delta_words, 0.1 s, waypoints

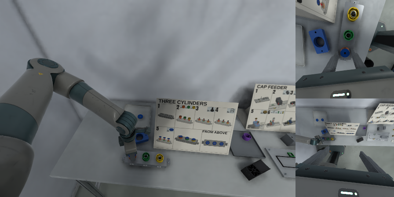R 278 -2 297, 0 100 0, 98 0 -22, 128. L -82 643 294, 1 100 0, 24 0 -97, 52. Base. Camera 702, 0 66 75, 100 0 0

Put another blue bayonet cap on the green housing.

R near 2 tipaway 0 L near 1 tipaway 0 B500501500
